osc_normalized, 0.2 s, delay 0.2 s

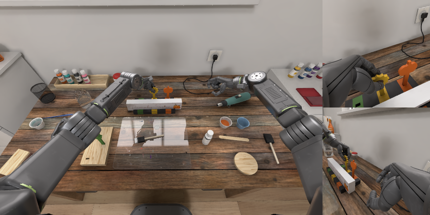R 642 -245 922, -10 59 -80, 88 43 21, 12, tips 15 22 91, 15 57 91, 5 37 62, -8 34 55, -18 33 50. L 696 43 875, -2 -49 -87, -100 -6 6, 5, tips 12 -29 105, 20 -46 105, 5 -47 105, -8 -34 54, -18 -32 49. Base. Head 0 52. Camera 131 -1 1438, 62 0 -79, 0 -100 0

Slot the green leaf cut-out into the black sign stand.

[0.000, 0.000, 0.000, 0.000, 0.000, 0.000, 0.68, 0.000, 0.000, 0.000, 0.000, 0.000, 0.000, 0.000, 0.000, 0.000, 0.000, 0.000, 0.000, 0.000, 0.000, 0.000, 0.000, 0.000, 0.000, 0.000, 0.000, 0.000, 0.65, 0.000, 0.006, 0.000, 0.000, -0.026, -0.001, 0.000, -0.017, 0.000, 0.000, 0.000, 0.000, 0.000, 0.000, 0.000, 0.000, 0.000, 0.000, 0.000, 0.000]
